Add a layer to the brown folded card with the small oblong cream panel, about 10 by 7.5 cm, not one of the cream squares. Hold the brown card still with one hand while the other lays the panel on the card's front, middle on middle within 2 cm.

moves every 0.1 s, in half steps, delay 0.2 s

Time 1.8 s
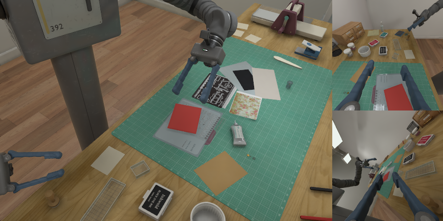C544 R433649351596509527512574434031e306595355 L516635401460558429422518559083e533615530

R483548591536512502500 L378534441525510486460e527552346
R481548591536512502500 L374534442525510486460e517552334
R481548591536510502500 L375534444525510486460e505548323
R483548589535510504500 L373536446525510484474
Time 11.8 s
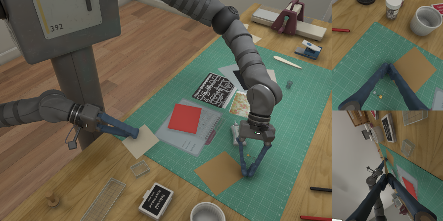C544 R483656381593532484474591532000e340652394 L567683364490586451402500520000e553607475

R645510475522518525500e708516532
R645512475521518523500
R646518477518516520500
R644524478513512517500
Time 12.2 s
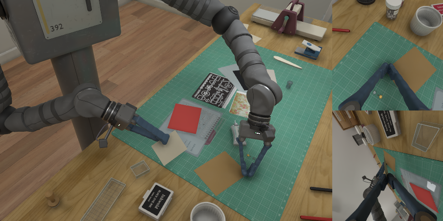C544 R505657377586546480466583545000e373660399 L567683364490586451402500520000e553607475

R640536479e635462464
R632546479504504507500e607458430
R611556481e578460420
R589560482e556466437
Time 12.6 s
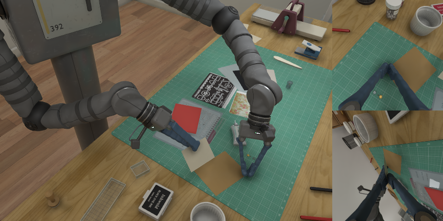C544 R531661373580556478462575554000e404655397 L567683364490586451402500520000e553607475

R560556484
R536548489
R520536492
R511526497
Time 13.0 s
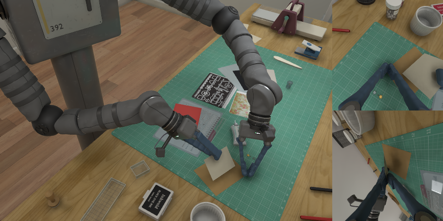C544 R545670371579557478461574555000e412650389 L567683364490586451402500520000e554607475

hold
hold
hold
hold
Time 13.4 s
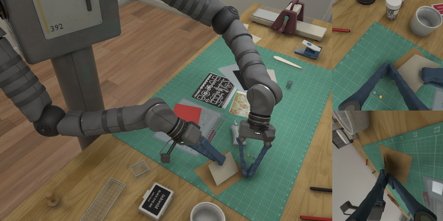C544 R547673370579557478461574555000e413650389 L567683364490586451402500520000e553607475

R499500498500500500524
hold
hold
hold
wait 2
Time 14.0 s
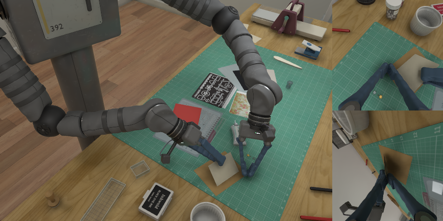C544 R547674370579557478461574555006e413650389 L567683364490586451402500520000e553607475

R500502500
R499504502
R497508505
R494514508
R491516513
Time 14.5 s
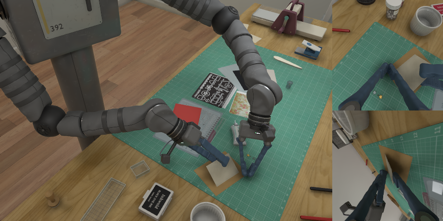C544 R547674370579557478461574555030e412650389 L567683364490586451402500520000e553607475

R488518516
R487514520
R485510521
R486506523e484506501
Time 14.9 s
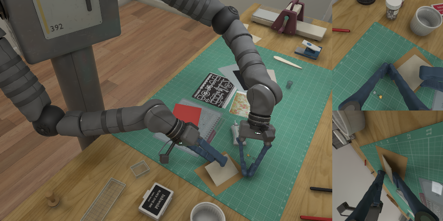C544 R545676372579557478461574555030e411651391 L567683364490586451402500520000e553607475

R484504524e484506494
R484500524502500501500e484504490
R478484523508500506500e491502497
R473462527516500510500e499502504
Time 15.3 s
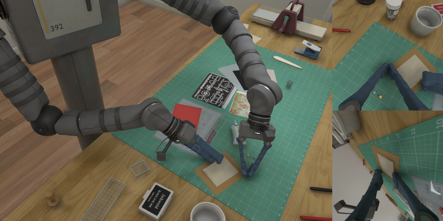C544 R543677375579557478462574555030e409652391 L567683364490586451402500520000e553607475

R463436530524500516500e511496501
R457416530529500521530e522488489
R454408528534500523500e534482480
R456408526532500524500e539476470
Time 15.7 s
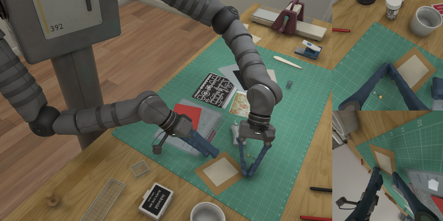C544 R538671380576563483458567561030e408652391 L567683364490586451402500520000e553607475

R463424522527498521500e537476476
R473442514519498515500 L499502502
L499490502
R493484504506500507500 L500472506501500502540
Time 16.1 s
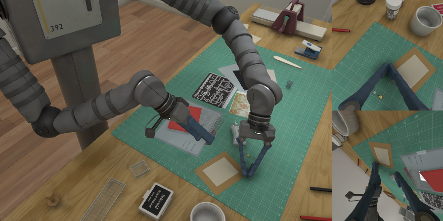C544 R532658384568573494451551571060e413649387 L567683364490586451402500520000e553607475

R498492501503500503500 L503440516501500502540
L508414527500500500540
L510398541500500500540
R500500500 L510398547500500500540
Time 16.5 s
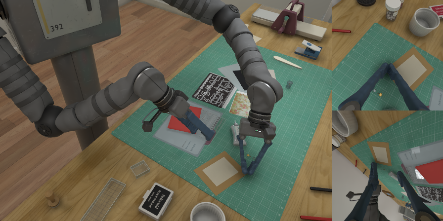C544 R530655384566575497449547572060e415648387 L567679365490586451402500520000e554606476

L509414543501500502540
L506438534501500502540
L504464522501502502540
L502482512500502500537
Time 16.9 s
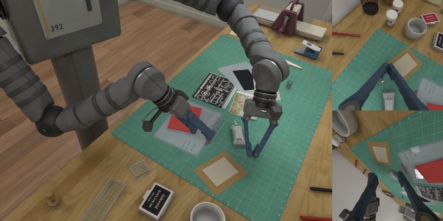C544 R530655384566575497449547572060e415648387 L568664371490586451402500520001e558598485

hold
L500500500500500500500
L500500500
hold
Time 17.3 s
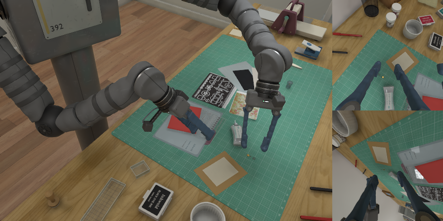C544 R530655384566575497449547572060e415648387 L569660374490586451402500520051e558596487

hold
hold
hold
hold
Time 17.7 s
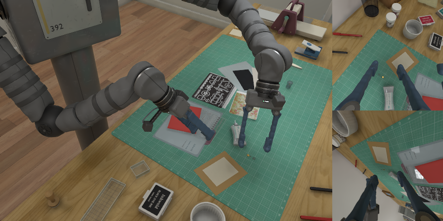C544 R530655384566575497449547572060e415648387 L569660374490586451402500520060e558596487

hold
hold
hold
hold
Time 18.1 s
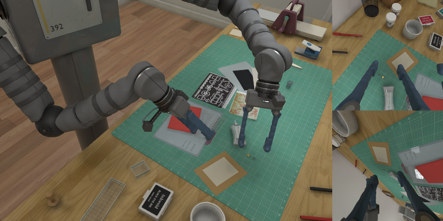C544 R530655384566575497449547572060e415648387 L569660374490586451402500520060e558596487

done
